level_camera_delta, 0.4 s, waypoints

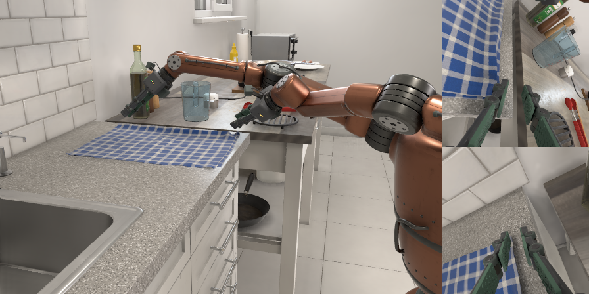R -337 349 1475, -74 67 1, 26 27 93, 22. L 59 347 1342, -53 51 68, 42 -54 73, 28. Camera 555, 0 31 95, 100 0 0

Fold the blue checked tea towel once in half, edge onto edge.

R595464452502497476492 L494469400469488510500
